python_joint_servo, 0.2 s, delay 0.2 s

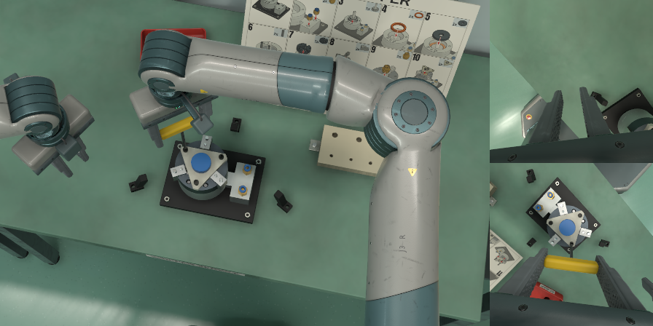R joints 100 2 -89 90 -81 91 -125, 541 115 217, 0 0 -100, -55 84 0, 79. L joints 106 60 -105 128 95 -84 -58, 474 306 159, 0 0 -100, 83 -56 0, 29. Torso joints 679. Base. Camera 119 -40 1328, 32 3 -95, 13 -99 1
right.servo_j([1.740, 0.039, -1.561, 1.577, -1.406, 1.582, -2.179])
right.gripper.move(0.079)
left.servo_j([1.846, 1.053, -1.836, 2.229, 1.655, -1.471, -1.013])
left.gripper.move(0.029)
torso.move(0.679)
base.move(0.000, 0.000, 0.000)

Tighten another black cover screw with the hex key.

right.servo_j([1.707, 0.038, -1.541, 1.583, -1.443, 1.600, -2.682])
right.gripper.move(0.069)
